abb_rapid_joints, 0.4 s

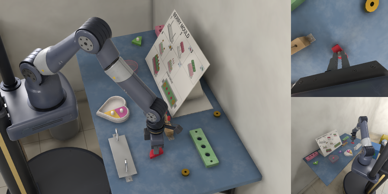R joints 52 56 78 0 47 148, 374 -395 831, 0 1 -100, -34 -94 -1, 14. Torso joints 523. Base. Camera -51 -1261 2063, 29 65 -70, 90 -43 -3
MoveAbsJ [51.6,55.6,78.0,0.1,46.8,148.4], vmax, fine, tool0;
g_MoveTo 13.8;
Set_torso [523.3];
Set_base [0.0,0.0,0.0];

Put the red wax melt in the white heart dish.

MoveAbsJ [51.4,53.5,78.7,0.1,48.4,144.9], vmax, fine, tool0;
g_MoveTo 0.0;
Set_base [0.0,0.1,0.0];
